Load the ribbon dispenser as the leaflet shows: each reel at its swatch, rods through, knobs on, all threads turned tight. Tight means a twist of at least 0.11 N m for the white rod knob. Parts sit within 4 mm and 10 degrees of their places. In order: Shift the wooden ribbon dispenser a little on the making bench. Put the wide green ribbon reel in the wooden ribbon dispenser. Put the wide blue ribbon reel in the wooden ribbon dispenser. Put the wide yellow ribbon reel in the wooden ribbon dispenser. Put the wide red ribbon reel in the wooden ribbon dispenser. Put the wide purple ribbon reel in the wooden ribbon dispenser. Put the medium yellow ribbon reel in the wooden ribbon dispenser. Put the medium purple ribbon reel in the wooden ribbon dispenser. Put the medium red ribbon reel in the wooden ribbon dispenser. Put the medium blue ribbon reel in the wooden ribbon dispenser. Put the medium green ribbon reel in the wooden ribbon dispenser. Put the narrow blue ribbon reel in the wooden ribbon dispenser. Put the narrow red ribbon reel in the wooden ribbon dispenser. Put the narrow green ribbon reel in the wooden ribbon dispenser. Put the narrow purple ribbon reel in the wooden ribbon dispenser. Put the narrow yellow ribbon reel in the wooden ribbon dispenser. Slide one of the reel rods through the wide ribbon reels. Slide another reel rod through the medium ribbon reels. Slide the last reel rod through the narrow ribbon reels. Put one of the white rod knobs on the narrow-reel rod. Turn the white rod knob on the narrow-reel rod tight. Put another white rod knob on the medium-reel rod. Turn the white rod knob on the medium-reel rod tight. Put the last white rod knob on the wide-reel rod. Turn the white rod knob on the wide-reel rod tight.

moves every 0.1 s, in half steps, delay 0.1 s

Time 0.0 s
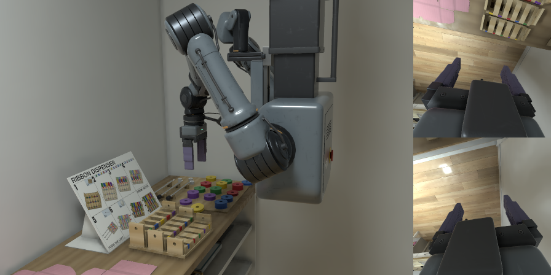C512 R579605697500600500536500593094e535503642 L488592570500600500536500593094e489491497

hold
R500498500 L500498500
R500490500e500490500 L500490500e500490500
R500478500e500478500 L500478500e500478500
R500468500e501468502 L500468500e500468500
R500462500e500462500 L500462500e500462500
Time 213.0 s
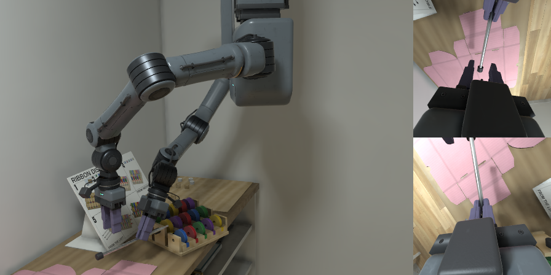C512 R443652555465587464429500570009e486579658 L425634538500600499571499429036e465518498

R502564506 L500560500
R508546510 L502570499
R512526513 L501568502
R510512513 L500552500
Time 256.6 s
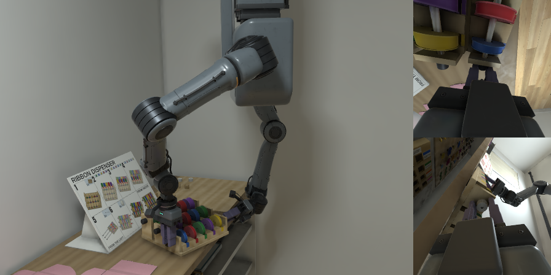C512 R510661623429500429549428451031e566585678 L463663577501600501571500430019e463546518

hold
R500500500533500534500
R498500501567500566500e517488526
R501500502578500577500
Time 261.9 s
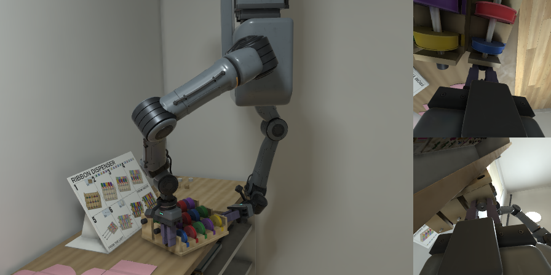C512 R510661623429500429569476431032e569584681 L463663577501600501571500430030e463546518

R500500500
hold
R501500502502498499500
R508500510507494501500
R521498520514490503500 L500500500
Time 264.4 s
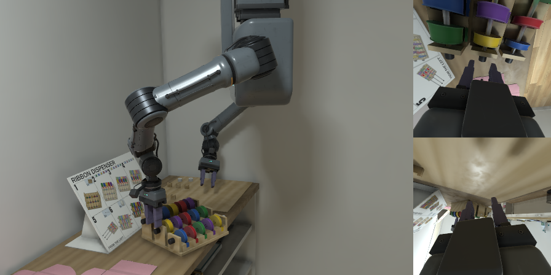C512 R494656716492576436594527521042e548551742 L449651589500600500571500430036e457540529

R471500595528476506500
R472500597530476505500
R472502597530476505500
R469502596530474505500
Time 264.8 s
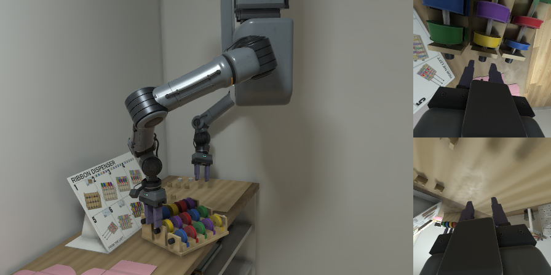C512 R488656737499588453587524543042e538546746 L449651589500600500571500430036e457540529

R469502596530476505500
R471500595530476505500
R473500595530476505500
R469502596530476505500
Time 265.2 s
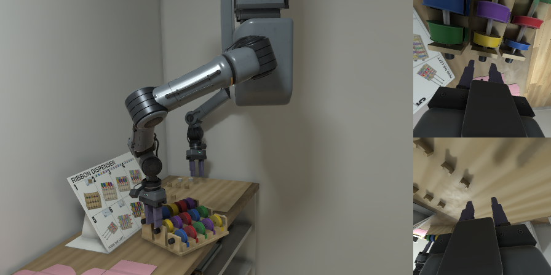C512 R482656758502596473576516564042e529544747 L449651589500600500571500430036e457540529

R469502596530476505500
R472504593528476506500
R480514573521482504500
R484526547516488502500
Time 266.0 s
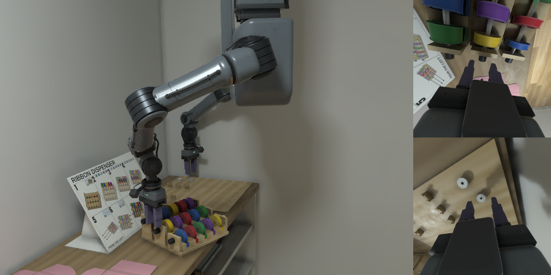C512 R474662783500600499559500580042e518550743 L449651589500600500571500430036e457540529

hold
hold
hold
hold
R500508500 L502508499501500502500
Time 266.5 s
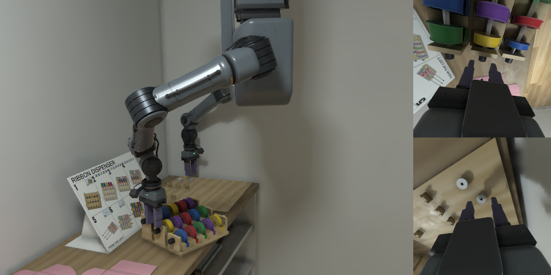C512 R474663783500600500560500580042e518550743 L449651589500600500571500430036e457540529

R497516499 L502518499
R499524496501500502500 L502526499
R497526497 L501528502
R500526500 L505528502
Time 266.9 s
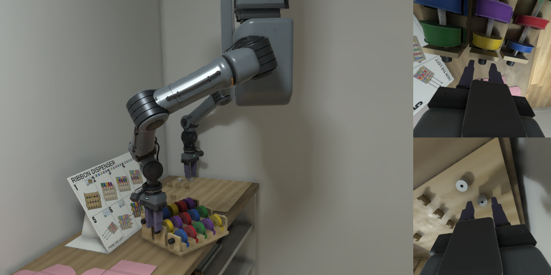C512 R474668783500600500559500580042e515553741 L449656589500600500571501430036e458543530

R498522501500498500460 L503524501500500500464
R498514501500498500460 L501514502
R500508500500500500460 L501508504
R500504500 L501504502
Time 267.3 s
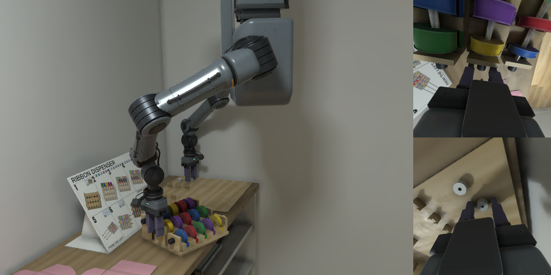C512 R473671783499600500559501581042e510556738 L450660590500600500571500430021e459545531

hold
R500500500500500500468 L502502499
R502500499
hold
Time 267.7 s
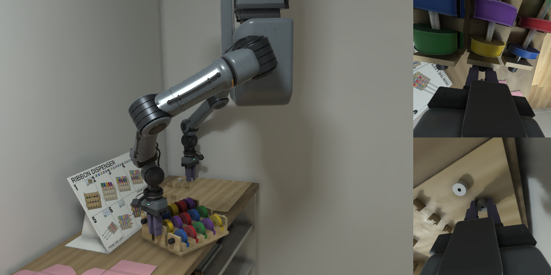C512 R473671783499600500559501581024e510556738 L450660590500600500571501430019e459545531

hold
R500500500
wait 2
R502480499
R502458495496502501500 L503502501
R508440482487506505500
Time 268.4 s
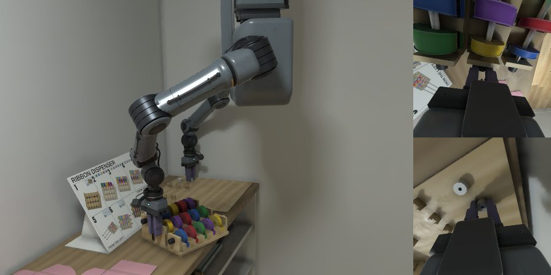C512 R473668782499600500559501581024e516552741 L450660590500600501571501430019e459545531

R512434459476510510500
R518452432470512510500
R523478413468514511500e561468519
R527494401466514511500e563480507
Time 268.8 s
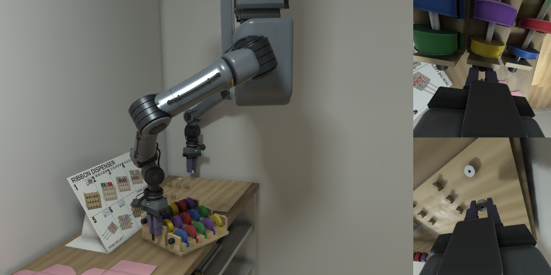C512 R476657772492598483565518574024e530544748 L450660590500600501571501430019e459545531

R528496398467514513500e564492503
R528498398467514513500e566502493
R529498400468514513500
R527496401468514513500
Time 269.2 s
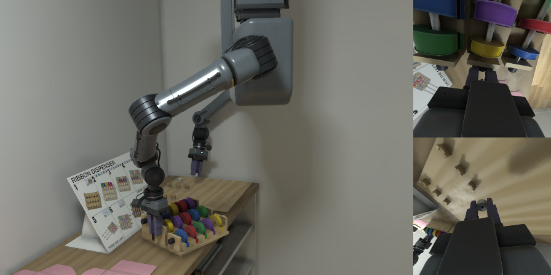C512 R482656750481590461569540560023e544543747 L450660590500600501571501430019e459545531

R527496401468514513500
R527498401468514513500
R527498401468512513500
R528496403468512513500
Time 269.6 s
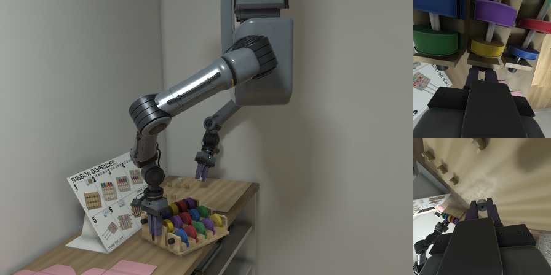C512 R488656728468577444570559541023e558549740 L450660590500600501571501430019e459545531

R528496403468514511500
R527498401468514511500
R527498401468512513500
R527496401468512513500
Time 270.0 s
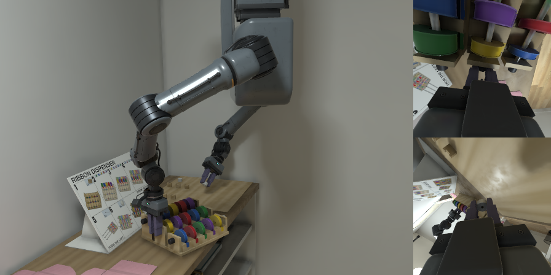C512 R494655706456558432567572518023e569556730 L450660590500600501571501430019e459545531

R527496401468514513500
R527498401470514512500
R528498403470514510500
R528496403468514511500e517528452
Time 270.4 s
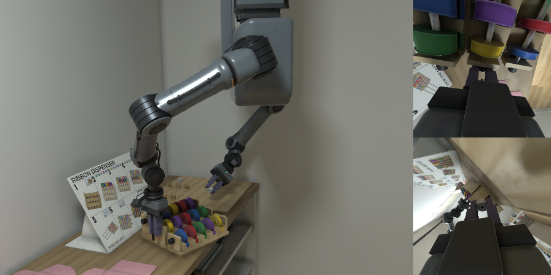C512 R500654684444537426561579494023e576563718 L450660590500600501571501430019e459545531

R527496401468512513500
R527496401470512512500
R526498403470512512500
R522504409471512509500
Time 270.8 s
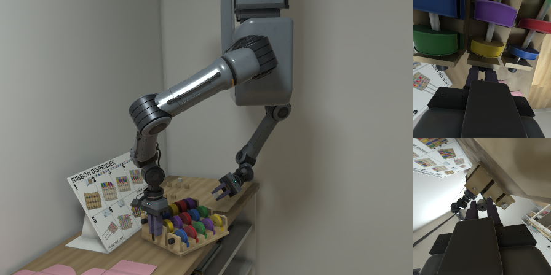C512 R506653663434514426552580469023e578569706 L450660590500600501571501430019e459545531

R514510421477510507500
R500520446487506505500
R488526470
R485518484
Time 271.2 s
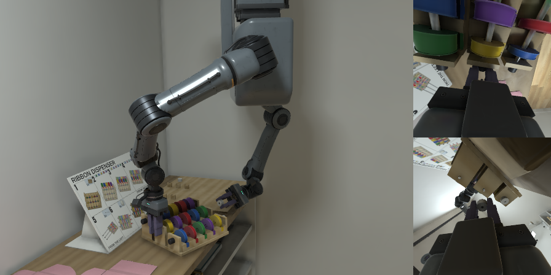C512 R508656648429500429545577454023e572577699 L450660590500600501571501430019e459545531

R492506490
R498500494
R499500498
hold
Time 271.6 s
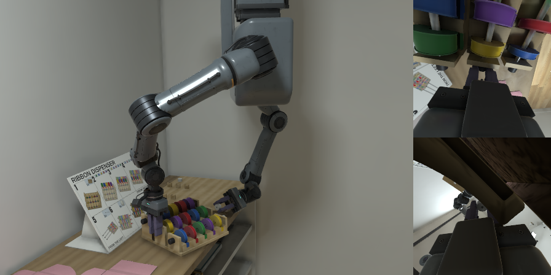C512 R506658646429500429545577455023e571578698 L450660590500600501571501430019e459545531

R500500500
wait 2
R490498491
R480498482
R476498477
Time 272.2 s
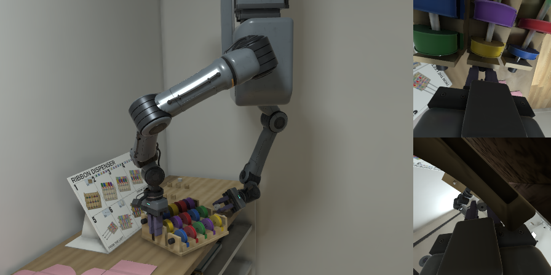C512 R503657644430500429545577455023e571578697 L450660590500600500571501430019e459545531

R477500479
R480500482
R483500485
R489500489
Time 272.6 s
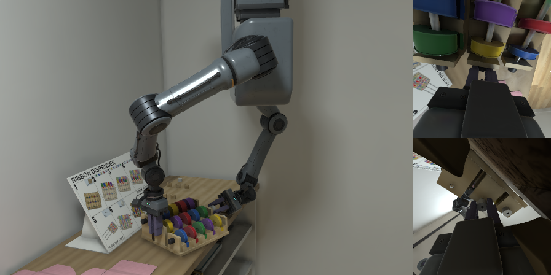C512 R499657640430500429546577455023e570580694 L450660590500600501571501430019e459545531

R493500494
R496500495
R496500495
hold
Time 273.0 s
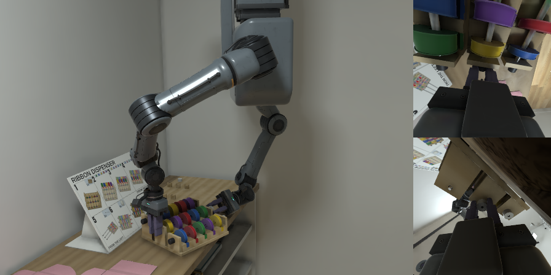C512 R498657639430500429545577455023e570580694 L450660590500600501571501430019e459545531

hold
hold
R497500497
R494500491
R493500492
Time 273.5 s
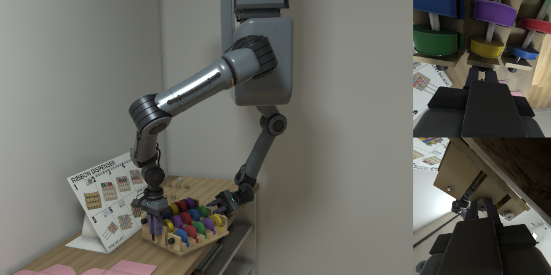C512 R497657638430500429545577455023e570580693 L450660590500600501571501430019e459545531

R495500493494500496500
R496500495469500471500
R497500497443500443500
R497498497431500431500
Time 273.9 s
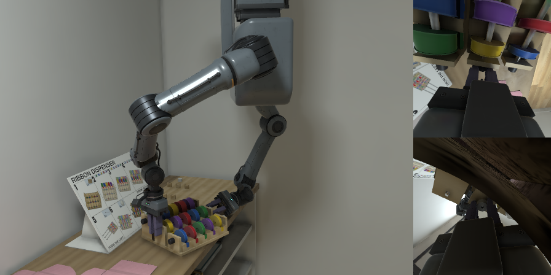C512 R496658637430500429560554441023e569582690 L450660590500600500571501430019e459545531

R497498497429500429500
R499500496429500429500
R499500496429500429510
R499498496428500428508
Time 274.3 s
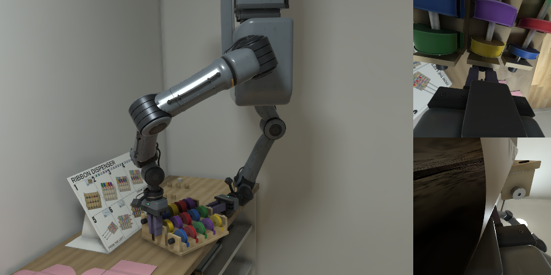C512 R496658637430500429570482431023e567584685 L450660590499600500571501430019e459545531

R499498496432500432500
R499500496458500459500
hold
R500500500497500497500
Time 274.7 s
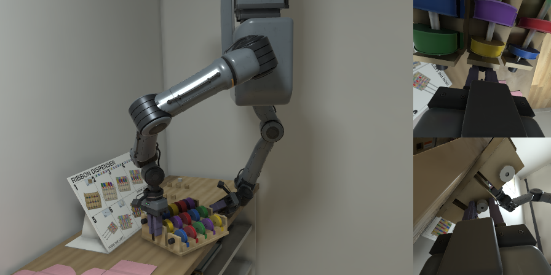C512 R496657637430500429557440444031e566585682 L450660590499600500571501430019e459545531

hold
hold
R500500500
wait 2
R500500500530500531500
R500500500561500560500
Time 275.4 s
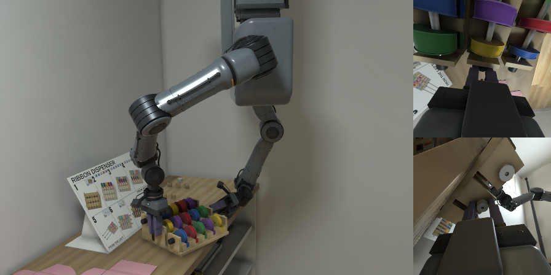C512 R496657637430499429562451439031e566585683 L450660590499600500571501430019e459545531

R501500502571500569500e519488525
R503500501569500569500
R503500501569500571500
R502498499569502571500
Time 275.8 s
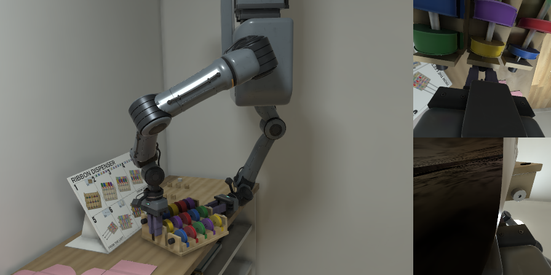C512 R496657637430500429569523432031e568583688 L450660590499600500571501430019e459545531

R502500499571502569500
R500500500571500569500
R501500502571500571500
R500500500569500569500
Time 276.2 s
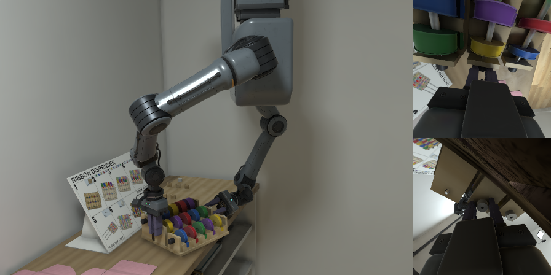C512 R496657637429500429538584462031e570581693 L450660590500600500571501430019e459545531

R502500499569500569500
R500500500571500569500
R503500501571500569500
R503500501569500569500
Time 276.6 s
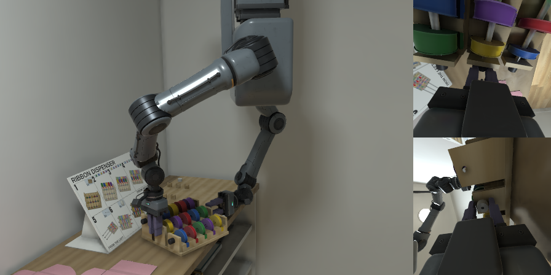C512 R496657637430500429487598512031e570579698 L450660590499600500571501430019e459545531

R500502500569500569500
R500500500571502571468
R500500500571502571500
R502500499565500565484
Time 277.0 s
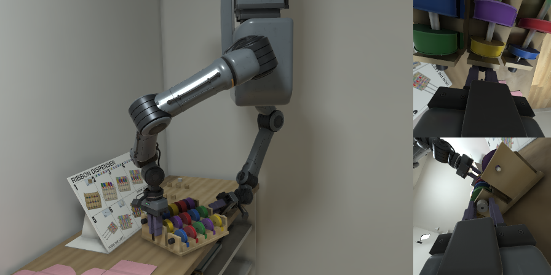C512 R496657637429500429443559557031e568578702 L450660590499600500571501430019e459545531

R500500500540500540500
hold
hold
R500500500495500493500
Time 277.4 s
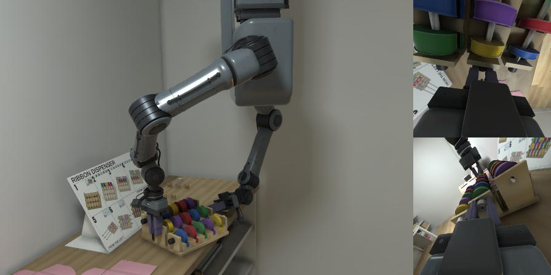C512 R496657637429499429434537565023e567578704 L450660590499600500571501430019e459545531

R500500500471500471490
R500500500443500443500
R500500500431500431500
R500500500431500431500
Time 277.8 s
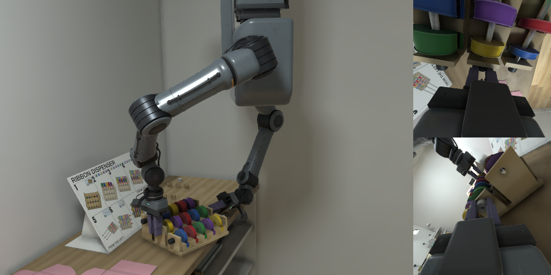C512 R496657637429500429455577545023e569578701 L450660590500600500571501430019e459545531

R502502499431500431500
R502500499429500429500
R500500500429500429500
R500500500429498431500
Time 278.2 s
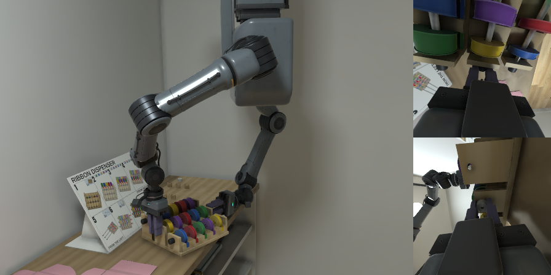C512 R496657637429500429505600495023e570579696 L450660590500600500571501430019e459545531

R500500500429498431500
R500500500431500431500e500506483
R500500500431500431500
R500500500429500429500
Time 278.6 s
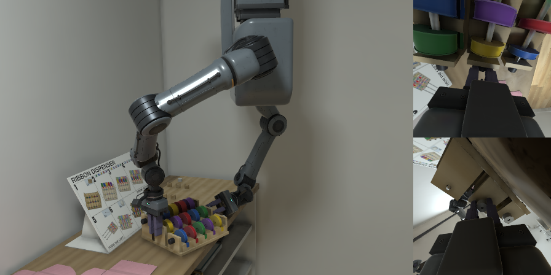C512 R496657637429500429552568448023e570581692 L450660590500600500571501430019e459545531

R500500500429500429500
R500500500431500431500
R500500500431500431500
R500500500429500431510
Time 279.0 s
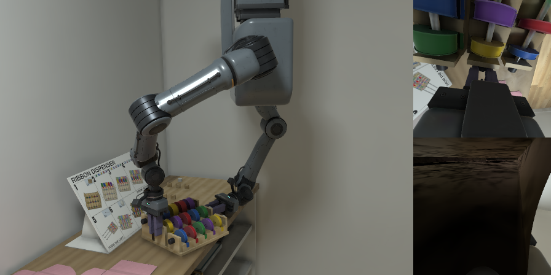C512 R496657637429500429571499429023e569583686 L450660590500600500571501430019e459545531

R502500499429500429508
R502500499433500434500
R500500500458500461500
R500500500
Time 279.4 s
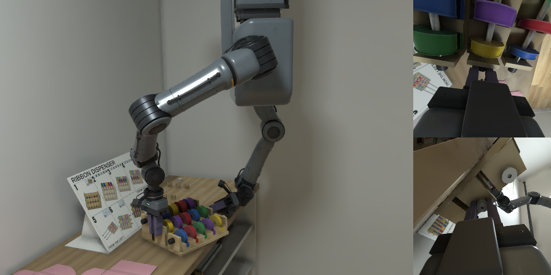C512 R496657637429500429557440443032e567585681 L450660590500600500571501430019e459545531

hold
hold
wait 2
R500500500529500529500
R500500500560500558500
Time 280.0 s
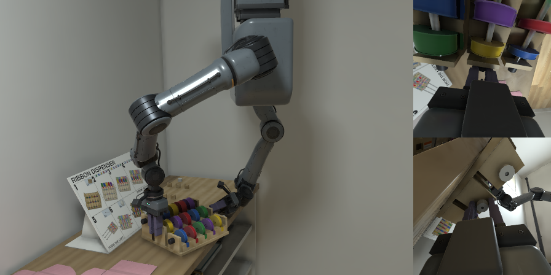C512 R496657637429500429558443442031e566585682 L450660590500600501571501430019e459545531

R502500499571500569500
R502500499569500569500
R500500500569500571500
R500500500571500571500
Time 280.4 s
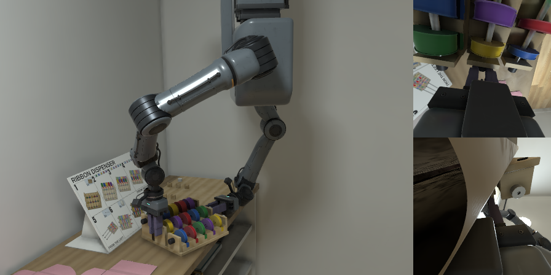C512 R496657637429500429570514430031e568583687 L450660590500600501571501430019e459545531

R500500500571500569500
R502500499571500569500
R500500500569500569500
R500500500569500571500
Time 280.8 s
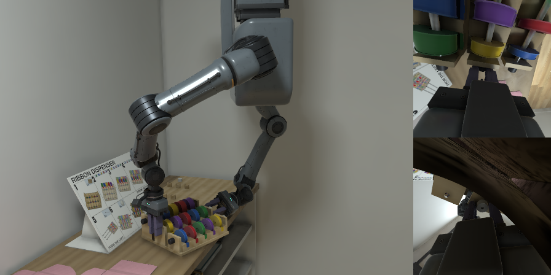C512 R496657637430500429544578456031e570581693 L450660590500600500571501430019e459545531

R501500502571500571500
R502500499571500569500
R500500500569500569500
R500500500569500569500
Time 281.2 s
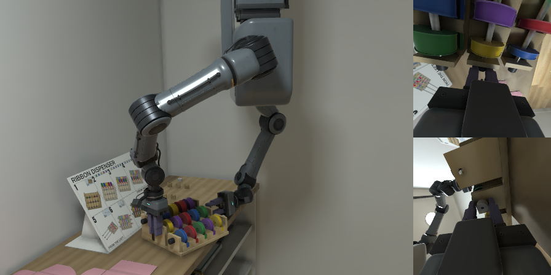C512 R496657637430500429494600506031e569579698 L450660590500600500571501430019e459545531

R500500500571502569500
R502500499571502569469
R502500499569500571500
R501500502565500565484
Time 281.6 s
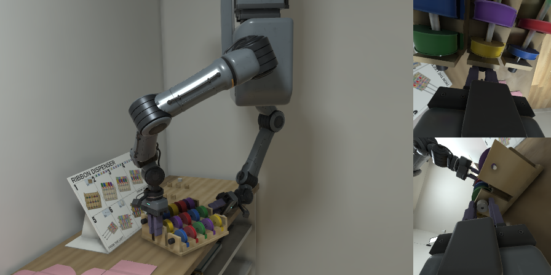C512 R496657637429500429447567552031e568578702 L450660590500600501571501430019e459545531

R500500500540500540500
R502500499514500514500
hold
R500500500495500493500
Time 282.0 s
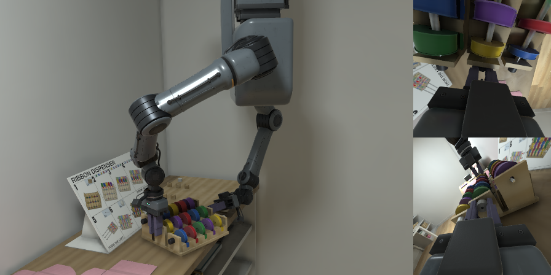C512 R496657637430500429434537565023e567578704 L450660590500600501571501430019e459545531

R500502500470500469500
R499502498443500443500
R499500498431500431500e506504487
R499500498431500429500
